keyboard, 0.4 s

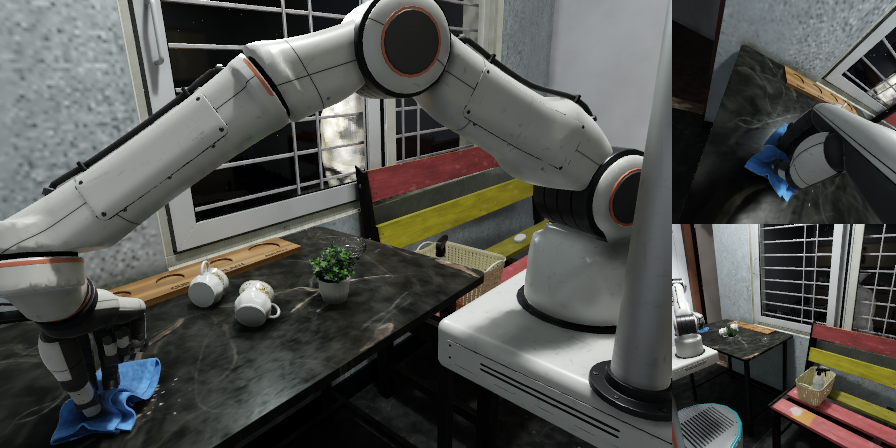R -355 388 491, 1 100 1, -31 0 95, 4, tips 26 55 175, 34 82 178, 8 79 176, -14 61 80, -31 59 72. Base. Camera 716, -2 29 96, 100 6 0

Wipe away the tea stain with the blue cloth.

> a2 f1 w33 x4
